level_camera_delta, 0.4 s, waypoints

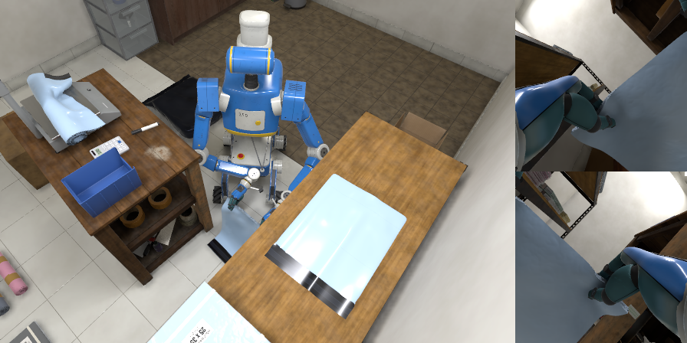R -121 1618 852, -42 75 -51, -47 -67 -58, 7, tips 15 27 125, 22 50 126, 8 50 126. L 44 1616 718, -42 75 -52, 47 66 58, 8, tips 18 -26 126, 22 -48 125, 7 -49 126. Base. Camera 1967, 1 83 56, 100 -1 0

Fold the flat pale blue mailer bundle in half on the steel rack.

R500457501500500500493t503536486i496478489m496489493 L500457501500500500492t501461485i497521488m498511494 B500500500
